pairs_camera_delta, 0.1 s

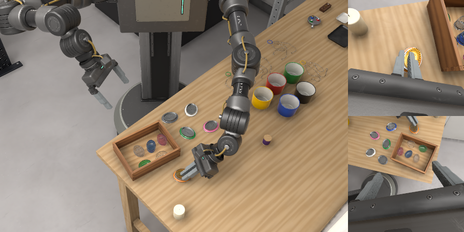R -189 -77 1290, 51 67 54, -38 73 -56, 110. L 39 209 1377, -69 58 42, -27 -76 60, 9. Camera 1258, 3 -60 -80

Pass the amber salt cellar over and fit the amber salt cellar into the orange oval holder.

R: position x=+0 y=+0 z=+0 | L: position x=+0 y=-1 z=-2 rotation rx=+0.0 ry=+0.1 rz=+0.0 grip=+10
